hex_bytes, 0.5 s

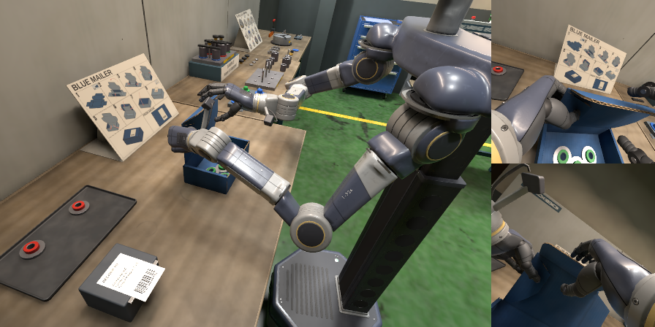R -80 385 781, -80 59 11, -58 -81 8, 64, tips 15 7 124, 21 86 126, 4 86 125, -13 87 122, -27 88 109. L -150 458 742, 6 50 86, 100 0 -7, 4, tips 14 -32 122, 19 -49 124, 3 -52 125, -12 -55 120, -28 -88 110. Base. Camera 1481, 5 61 79, 100 -8 0

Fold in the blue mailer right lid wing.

3F86D056589AA75632568800800800800800800800800800800800800800800800805803806800800800FFF800800800800800800800800800800800800800800800800800800
